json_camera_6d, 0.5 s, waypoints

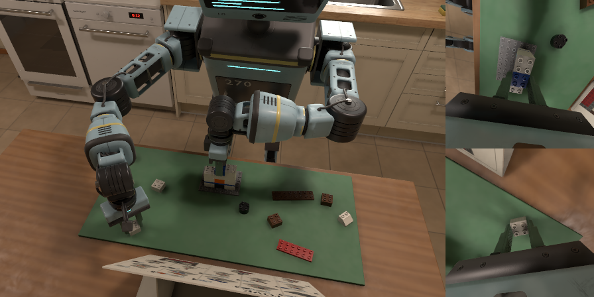R -252 216 912, -1 69 72, -84 38 -38, 31. L -7 56 974, -1 69 72, -16 71 -68, 31. Base. Camera 843, 1 -69 -72
{"right": {"position": [-0.252, 0.216, 0.912], "rotation": [0.536, 0.616, -0.578, -0.844, 0.380, -0.378], "gripper": 0.031}, "left": {"position": [-0.007, 0.056, 0.974], "rotation": [0.987, 0.125, -0.101, -0.160, 0.711, -0.684], "gripper": 0.031}, "base": [0.000, 0.000, 0.000]}

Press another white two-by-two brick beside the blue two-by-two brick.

{"right": {"position": [-0.252, 0.211, 0.909], "rotation": [0.550, 0.609, -0.571, -0.835, 0.391, -0.388], "gripper": 0.016}, "left": {"position": [-0.007, 0.056, 0.975], "rotation": [0.987, 0.125, -0.101, -0.160, 0.712, -0.684], "gripper": 0.047}, "base": [0.000, 0.000, 0.000]}
